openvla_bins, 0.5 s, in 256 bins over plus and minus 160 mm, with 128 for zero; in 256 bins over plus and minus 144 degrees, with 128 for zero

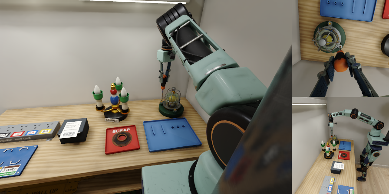R 117 -117 883, -2 86 52, -86 25 -45, 31. Base. Camera 580, 2 -86 -51

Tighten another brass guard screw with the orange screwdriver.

130 122 125 129 96 109 1 128 128 128
